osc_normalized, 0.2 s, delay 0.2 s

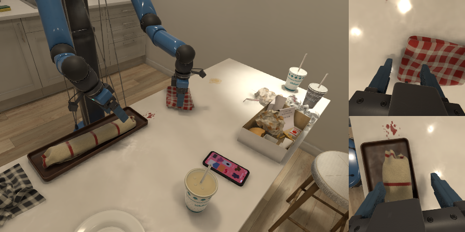R 623 -273 1026, 19 44 -88, 98 -1 21, 94. L 665 43 972, -3 3 -100, -70 71 4, 58. Base. Camera 1194 -635 1560, -49 61 -63, 73 68 9

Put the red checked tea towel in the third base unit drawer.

[0.000, 0.000, 0.000, 0.000, 0.000, 0.000, -1.00, -0.001, 0.017, -0.070, 0.011, 0.011, -0.036, -0.24, 0.000, 0.000, 0.000]
